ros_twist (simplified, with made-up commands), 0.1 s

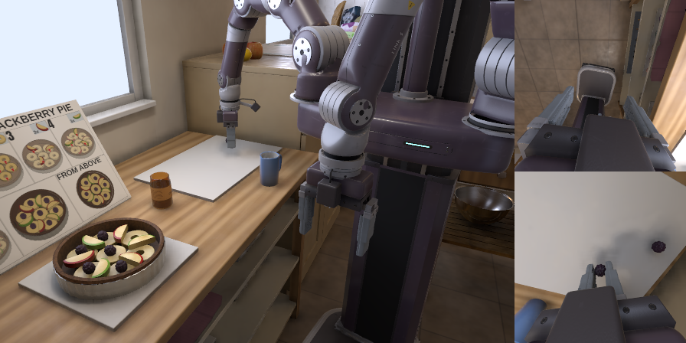R -83 -583 55, -1 0 -100, -78 -63 1, 21. L 349 1 143, 0 0 -100, 0 -100 0, 94. Base. Camera 849 201 502, -74 -53 -42, -59 81 0

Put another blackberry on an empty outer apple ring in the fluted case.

right_twist: {linear: {x: 0.143, y: 0.064, z: 0.136}, angular: {x: -0.02, y: 0.01, z: 0.04}}
right_gripper: {position: 0.016}
left_twist: {linear: {x: 0.000, y: 0.000, z: 0.000}, angular: {x: 0.00, y: 0.00, z: 0.00}}
left_gripper: {position: 0.094}
cmd_vel: {linear: {x: 0.000, y: 0.000}, angular: {z: 0.00}}
